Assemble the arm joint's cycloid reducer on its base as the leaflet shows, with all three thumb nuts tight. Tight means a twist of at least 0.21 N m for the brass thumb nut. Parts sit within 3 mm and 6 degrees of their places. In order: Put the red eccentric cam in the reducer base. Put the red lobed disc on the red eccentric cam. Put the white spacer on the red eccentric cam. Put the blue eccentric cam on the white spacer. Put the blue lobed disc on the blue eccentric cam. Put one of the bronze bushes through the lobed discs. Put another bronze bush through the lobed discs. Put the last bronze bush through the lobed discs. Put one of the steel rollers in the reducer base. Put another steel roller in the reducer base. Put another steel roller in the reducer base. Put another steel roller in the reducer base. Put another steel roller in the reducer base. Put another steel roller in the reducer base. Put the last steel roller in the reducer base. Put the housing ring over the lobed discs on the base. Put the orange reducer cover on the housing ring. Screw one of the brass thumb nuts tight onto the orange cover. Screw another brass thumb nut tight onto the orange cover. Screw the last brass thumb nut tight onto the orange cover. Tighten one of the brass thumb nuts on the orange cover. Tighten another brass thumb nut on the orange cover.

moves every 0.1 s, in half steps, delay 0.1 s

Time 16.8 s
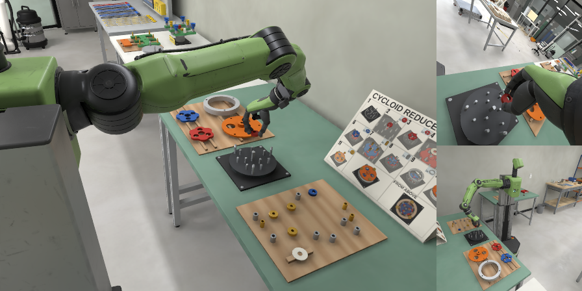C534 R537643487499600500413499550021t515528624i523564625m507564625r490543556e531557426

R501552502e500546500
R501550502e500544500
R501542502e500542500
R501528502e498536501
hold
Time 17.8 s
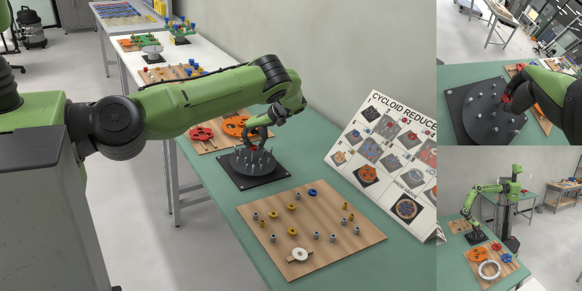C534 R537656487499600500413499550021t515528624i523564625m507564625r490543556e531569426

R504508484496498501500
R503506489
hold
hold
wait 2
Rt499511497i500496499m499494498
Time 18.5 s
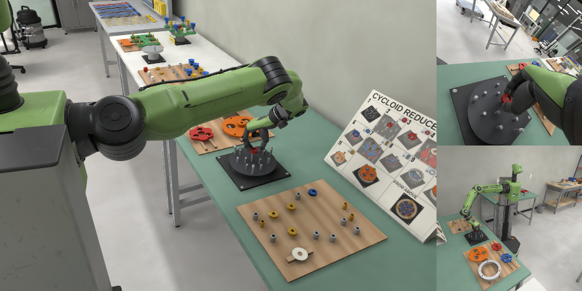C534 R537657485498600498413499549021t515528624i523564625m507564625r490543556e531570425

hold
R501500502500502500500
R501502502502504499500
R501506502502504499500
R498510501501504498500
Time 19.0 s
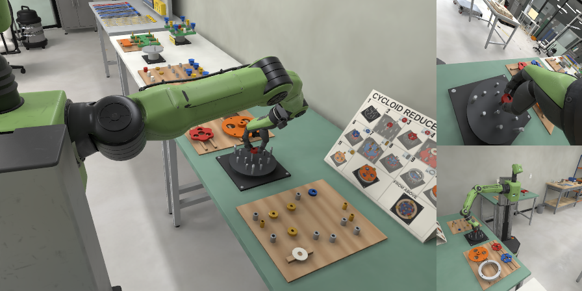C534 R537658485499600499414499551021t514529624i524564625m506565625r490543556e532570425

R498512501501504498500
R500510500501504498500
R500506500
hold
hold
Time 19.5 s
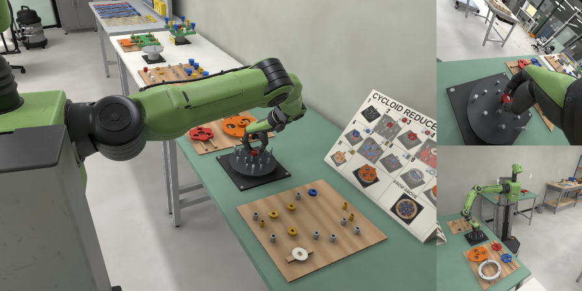C534 R537660485500600500415500553021t514529624i524564625m506565625r490543556e532570424

hold
Rt501511497m500493497
hold
hold
R500510500502504499500
R498518499501506498500t500508498i500497499m500495498
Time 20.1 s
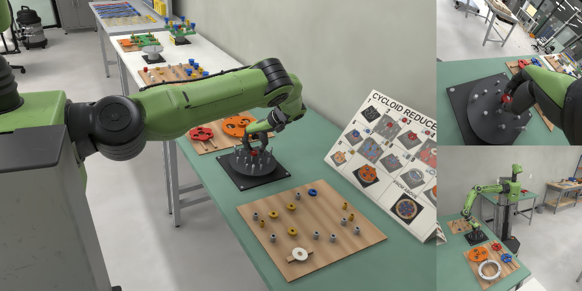C534 R537660485500600500416500554020t515528624i524564625m506564625r490543556e532571424

Rt500503500i500499500m500498500
R500504500t500499500i500501500m500501500
Rt500498500i500502500m500502500
Rt500497500i500504500m500503500
R500500500500500500500t500497500m500503500
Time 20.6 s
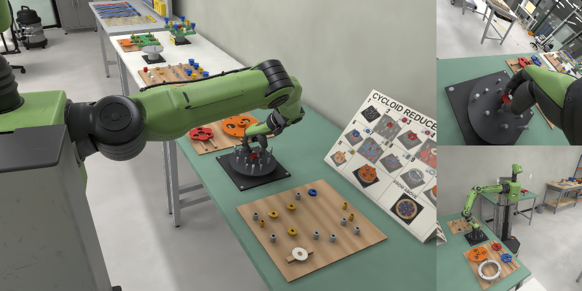C534 R537662485501600500417501556024t515526624i524566625m506566625r490543556e532571424

Rt500498500i500503500m500503500r500499504
Rr500498506
R498496501i499501500r500497507
R500486500499496502500r500499505
R500476500499494504500r500500504
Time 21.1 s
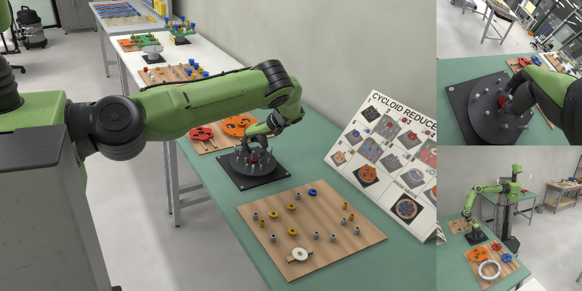C534 R537662485501600500417501555030t515524624i524569625m506569626r490540563e532571424

R500472500500494506500
R500474500498494507500
R500484500
hold
hold
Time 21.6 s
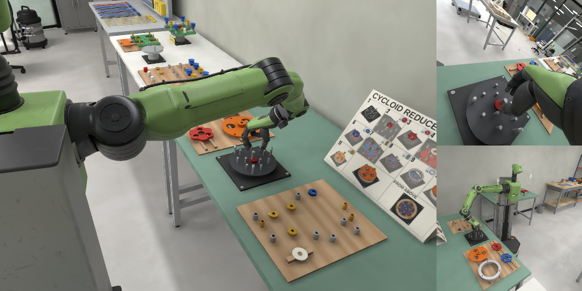C534 R537656485497600499414497551030t515524624i523569625m506569626r490541566e532570424

hold
Rt500499500i500502500
Rt500491502i499511502m500492494
Rt500479502i496524502m499478477
Rt501470499i496530499m500476462
Rt500473497i494524496m501485462
Ri495513496m501495476
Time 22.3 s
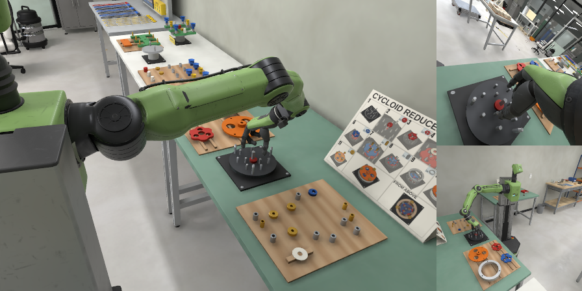C534 R537656485497600499414498551056t515500626i520597627m505545595r490541566e532570424

Rt500492498m500498489
Rm500499494
Rm500500495
R500496500
R500484500e500486500
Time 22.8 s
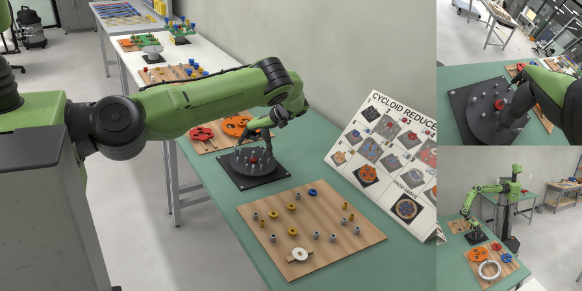C534 R537656485496600499414498551071t515488623i515606624m506543575r490541566e532570424

R500468500e500468500
R498456499e500458500
R498446499e498454501
R499446498e499454502
R499452498e500456500
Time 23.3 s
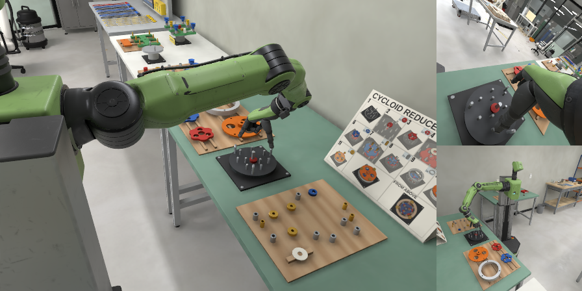C534 R537645486496600499414497551071t515488623i515606624m506543574r490541566e532559425

R499456498e500458500
R498456499e500458500
R498456499e500458500
R498458499e500458500
R499466498e502460499
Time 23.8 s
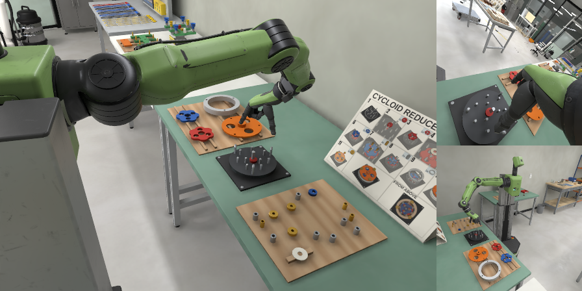C534 R537633486496600499414497551071t515488623i515606624m506543574r490541566e532546425

R499482498e502476499
hold
hold
hold
hold
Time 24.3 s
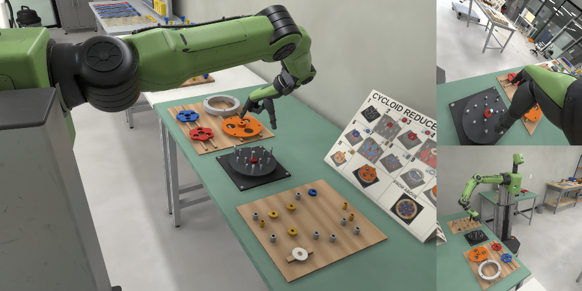C534 R537630485496600499414498551071t515488623i515606624m506543574r490541566e532544424

hold
B502500506
B506500520
R497500503 B511500537
B516501551
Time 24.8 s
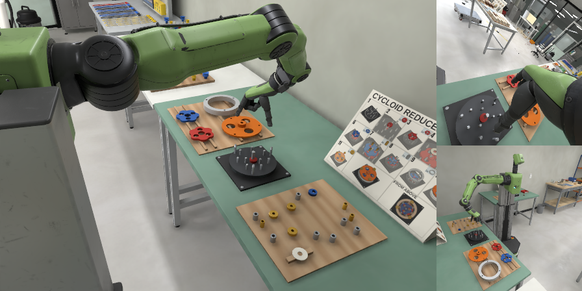C534 R529629494496600499412497546071t515488623i515606624m506543574r490541566e527544433

R494500506 B518501560
B518501560
B517501554
B513501542
B508500525
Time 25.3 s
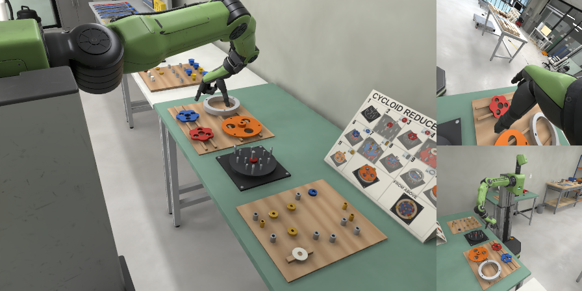C534 R494630523497600498404498527071t515488623i515606624m506543574r490541566e505543462

R505500496
hold
hold
hold
hold
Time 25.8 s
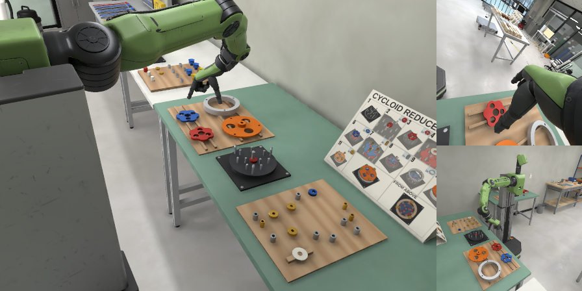C534 R493630524497600498403497526071t515488623i515606624m506543574r490541566e504544464

R499504502503506503500t500503501i500497501
R503510503509516508500
R506522505514534519500
R502534508515550527500
R499548511511560530500
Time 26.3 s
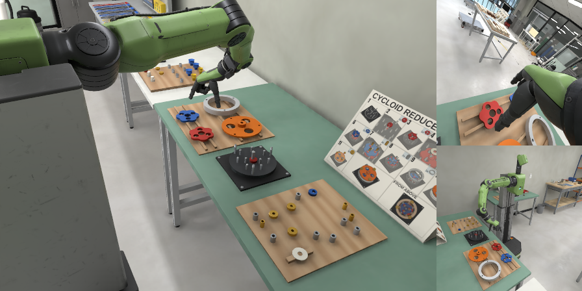C534 R492634526485599508414483547067t515491624i515603625m506543574r490541566e512551455

R498556515509564529500
R495564518506566519500
R493562517502562508500
R495538510501540502500
hold
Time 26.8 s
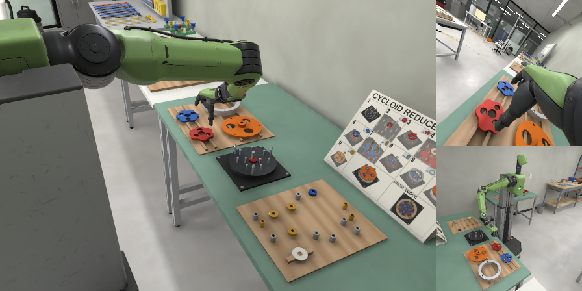C534 R491649530479595522453470583067t515491624i515603625m506543574r490541566e518568443

R499502502
hold
hold
hold
R497506503499510496500
R495514506500520494500
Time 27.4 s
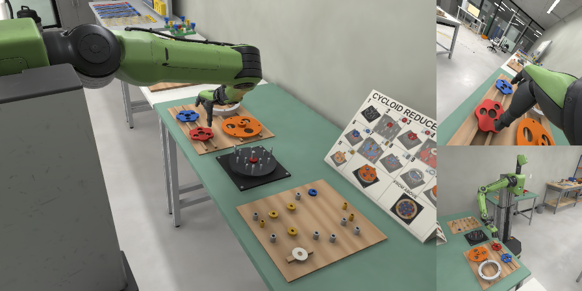C534 R491649531480595523454470584067t515491624i515603625m506543574r490541566e518568442

R494514506500522492500
R493512504501526491500
R494512506505538488500
R495510504509550487500
R498506499507558489500e494556475
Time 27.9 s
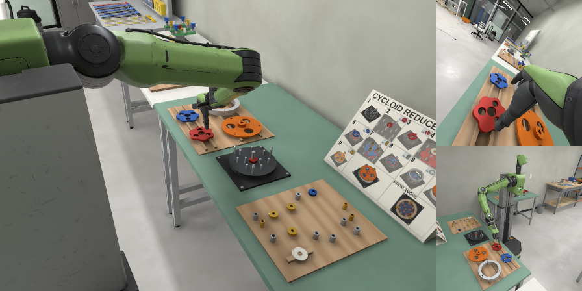C534 R490653533497596529478471593067t515491624i515603625m506543574r490541566e518574439

R499506496506562494500
R499512498505566503500
R497516503501568510500
R498520507495570512500
R499516511489570512500
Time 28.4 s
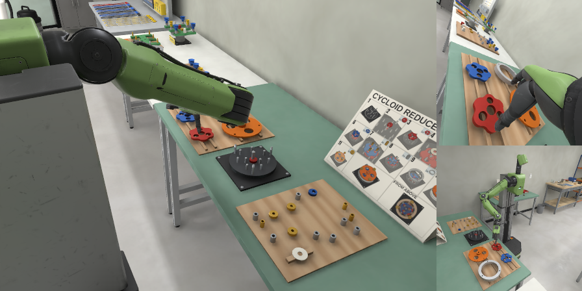C534 R490657532513595527536470588067t515491624i515603625m506543574r490541566e507599435

R501516510485570513500
R500516508481568514500
R502518506482562516500
R504518505486556515500
R505516503489544512500
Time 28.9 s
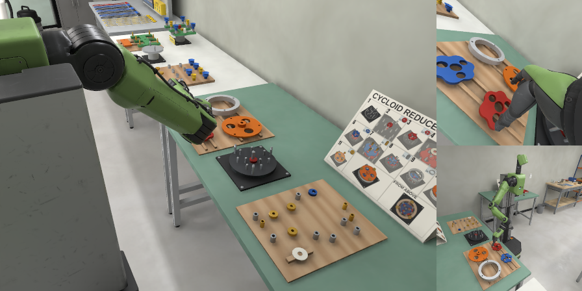C534 R489663534509599505585490552067t515491624i515603625m506543574r490541566e484611449

R504512499494530508500
R503506497497514503500
R501500498498504501500
hold
hold
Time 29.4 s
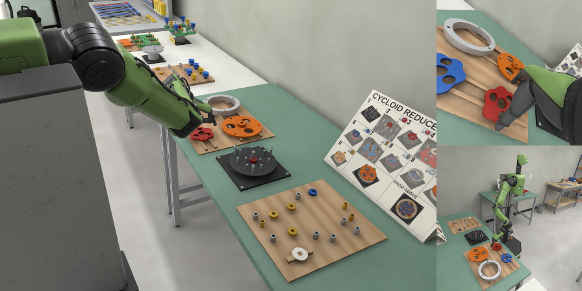C534 R489665534504600499594497535067t515491624i515603625m506543574r490541566e480610453

hold
hold
hold
R502500501
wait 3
R497512503501500502500
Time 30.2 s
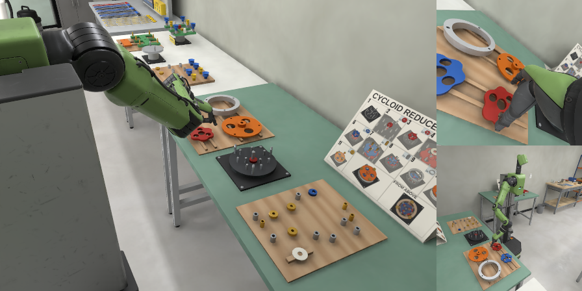C534 R490665534504600499594497535067t515491624i515603625m506543574r490541566e480610453

R496526507501498504500
R497534505502498506500
R499532502
R500518500
hold
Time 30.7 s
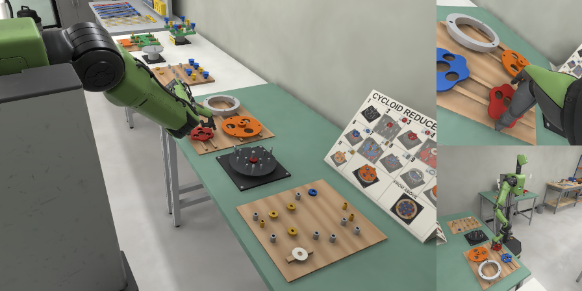C534 R489672535500600500593500536067t515491624i515603625m506543574r490541566e477611453

R499500498
Rt500505501i499494501
Rt500506501
R500500500500500500500i500494500
Rt500501500i501500500
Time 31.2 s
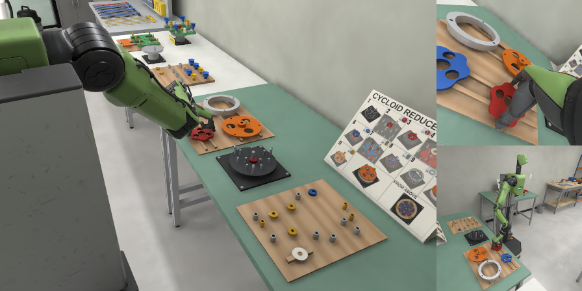C534 R489672535501600500593500536061t515494625i515598625m506543574r490541566e477611453

Rt500507502i501492502m500500499r500500499
Rt500516503i500484503m500500497r500500497
Rt500522502i500478502
Rt501521502m500500497r500500497
Rm500500497r500500497
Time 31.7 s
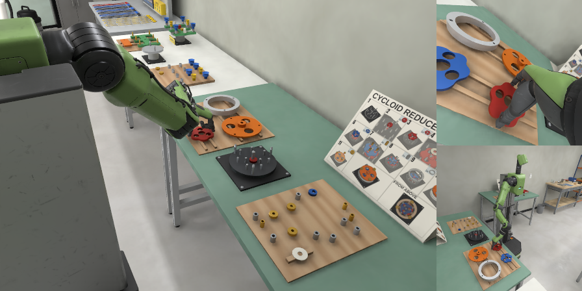C534 R489672535501600500593500536058t515496625i514596626m506543571r490541563e477611453

Rm500500497
R498498501m500500497r500500497
R498488501499502498500m500500497r500501497
R498474501
R496464499499502496500m501500497r500501498
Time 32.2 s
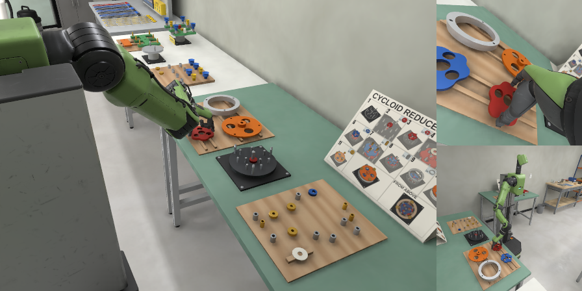C534 R489670535501600499594499535057t515497625i514595626m506544567r490541558e478611453

R491458492499502496500
R476454476496498495500m500501498r500501498
R460452460494494494500
R452454454496492495500
R452462454497490497500
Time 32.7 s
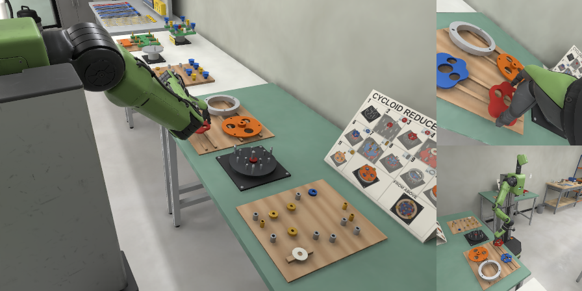C534 R483658529506600497593496538058t515497625i514595626m506544564r490543556e482612449

R462478464498490499500
R471492475498492501500
R484498488
R495500497498500501500
hold
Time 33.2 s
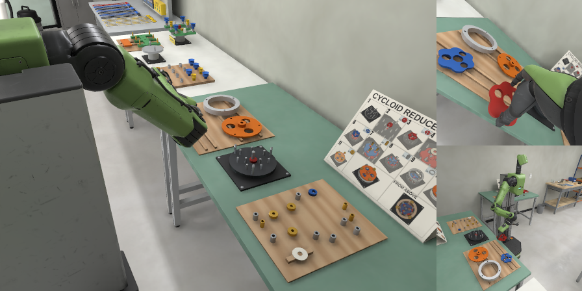C534 R476654522507600497590495544058t515497625i514595626m506544564r490543556e483613446

Rt499519502m500501499
hold
hold
hold
hold
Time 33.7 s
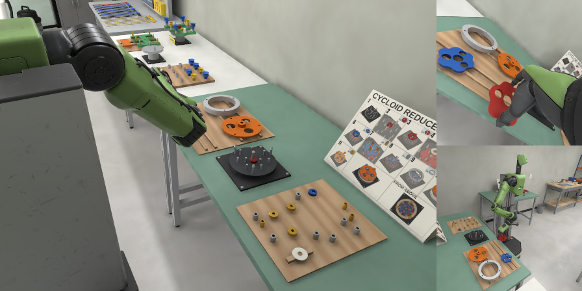C534 R475654522507600496590496543058t514497625i514595626m506545563r490543556e483613446

R498498499
hold
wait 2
B501500496
B503500486
B505500471
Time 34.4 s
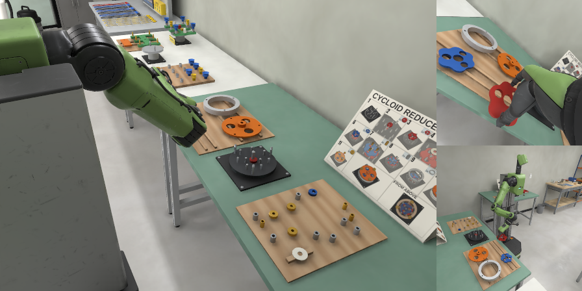C534 R476654522507600496590496543058t514497625i514595626m506545563r490543556e484613445

R502500499 B508500456
Rt501519502 B510499445
B511499437
R500500500 B512499432
B513499431
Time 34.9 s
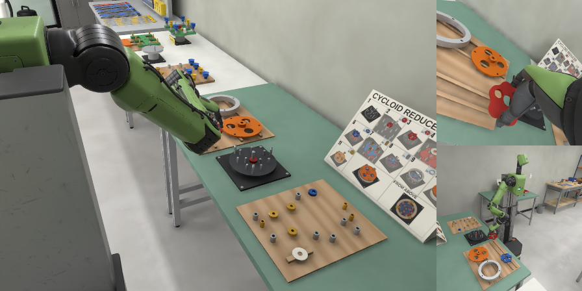C534 R504654511506600495597496524058t514497625i514595626m506545563r490543556e497613434

B512499433
B511499439
B509499448
B507500460
B505500473
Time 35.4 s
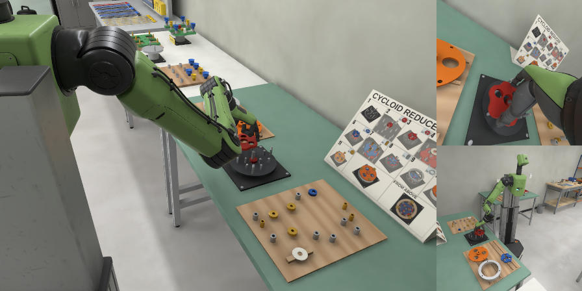C534 R532655493504600494600496501058t514497625i514595626m506545563r490543556e507613420

R498498501 B502500488
R496498501
hold
hold
R500498500
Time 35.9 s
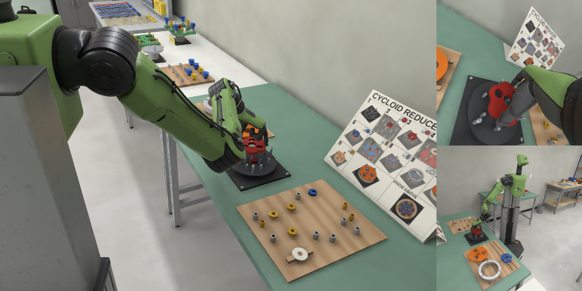C534 R535654490504600494600496498058t514497625i514595626m506545563r490543556e508613419

hold
hold
hold
R505502494499502498500
R509506489501506498500
R509508487501506498500
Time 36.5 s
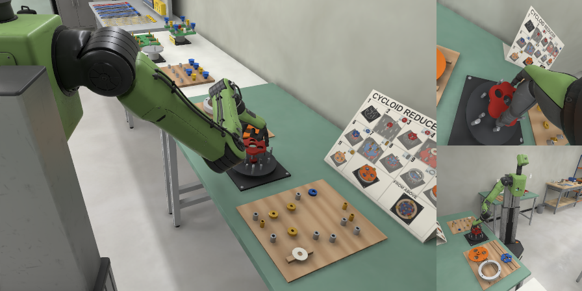C534 R537655488505600494600495495058t514497625i514595626m506545563r490543556e508613418

R507508489501504498500
R504506493
hold
hold
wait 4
R498506501500496500500
